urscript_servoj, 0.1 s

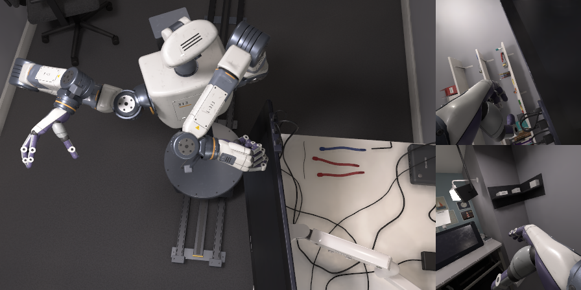R joints 67 125 1 139 79 -92 119, 284 -437 1352, 87 -15 -46, 3 -94 35, 96, tips 15 -12 123, 21 106 124, 4 106 125, -13 107 122, -28 104 102. L joints 161 -9 -130 85 109 -115 43, 427 109 1303, -32 85 -42, -93 -36 -3, 18, tips 17 -23 107, 17 -70 108, 6 -43 74, -10 -40 66, -21 -39 60. Torso joints 643. Base. Camera 808 -92 2354, -38 8 -92, 32 95 -5
servoj([1.1740, 2.1772, 0.0101, 2.4274, 1.3822, -1.6057, 2.0842]) # right
rq_move(0) # right
set_thumb([0.015, -0.012, 0.123]) # right
set_index([0.021, 0.106, 0.124]) # right
set_middle([0.004, 0.106, 0.125]) # right
set_ring([-0.013, 0.107, 0.122]) # right
set_little([-0.028, 0.104, 0.102]) # right
servoj([2.8068, -0.1513, -2.2703, 1.4869, 1.9047, -2.0117, 0.7560]) # left
rq_move(207) # left
set_thumb([0.017, -0.023, 0.107]) # left
set_index([0.017, -0.070, 0.108]) # left
set_middle([0.006, -0.043, 0.074]) # left
set_ring([-0.010, -0.040, 0.066]) # left
set_little([-0.021, -0.039, 0.060]) # left
set_torso([0.643])
set_base([0.000, 0.000, 0.0000])

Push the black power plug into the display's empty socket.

halt
